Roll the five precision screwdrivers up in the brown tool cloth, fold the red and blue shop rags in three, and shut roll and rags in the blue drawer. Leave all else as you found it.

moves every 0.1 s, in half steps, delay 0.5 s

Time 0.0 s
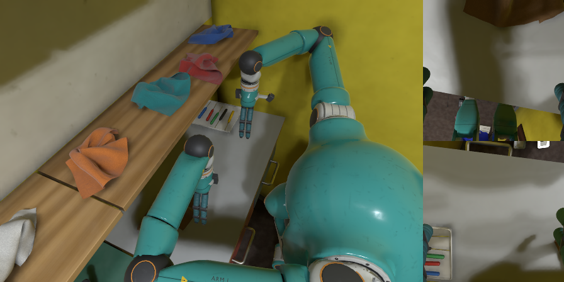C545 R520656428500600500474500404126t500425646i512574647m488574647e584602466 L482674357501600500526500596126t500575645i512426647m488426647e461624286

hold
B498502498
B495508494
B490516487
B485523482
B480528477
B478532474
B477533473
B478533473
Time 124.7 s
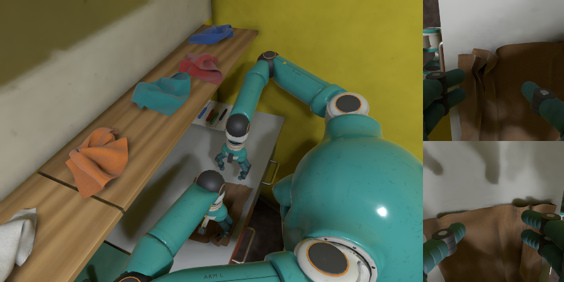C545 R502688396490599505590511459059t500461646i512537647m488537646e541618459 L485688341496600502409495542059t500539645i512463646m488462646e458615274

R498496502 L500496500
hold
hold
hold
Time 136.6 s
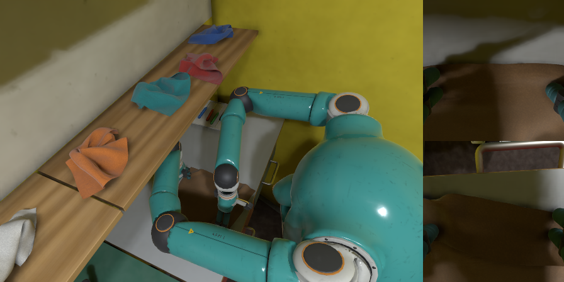C545 R499705360501600504458504409120t500431646i512569646m488568646e515634429 L453706388499600499541501591112t500565645i512436647m488437647e464640315

Ri500499501
hold
hold
L496502501
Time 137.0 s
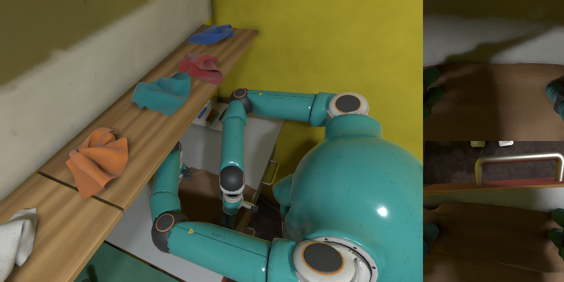C545 R502705357501600504458504409120t500431646i512568646m488568646e514634428 L453706388499600499541501591112t500565645i512436647m488437647e464640315

L491502503
R500504502 L489502504t500499500
Rm500500501 L487502506
R500504500500500500500 L485502506
R500504500 L485502506
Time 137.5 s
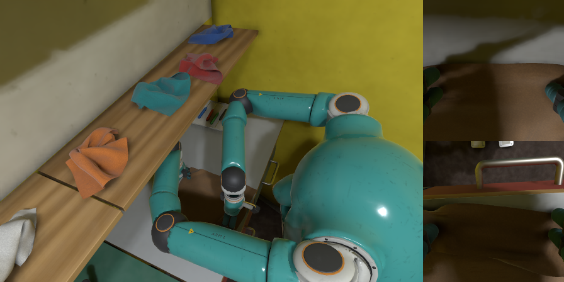C545 R503705357502600504458504409120t500431646i512568647m488568646e514634428 L453706388499600499541501591112t500565646i512436647m488437647e464640315

Ri500498500 L485502508
L485502508
L489502506
R500504502500500498500 L491502503
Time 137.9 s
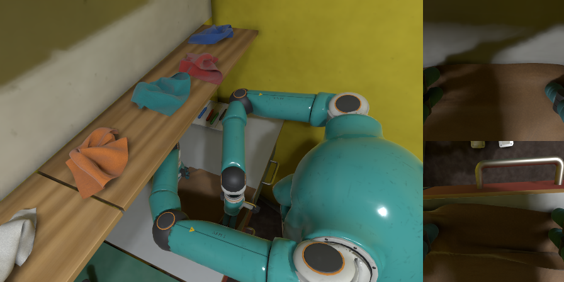C545 R503705357502600504458504409120t500431646i512568647m488568646e514634428 L451706389500600499542501591111t500565646i512436647m488437647e465640316

hold
Rm500500499
R500504500i500500501
hold
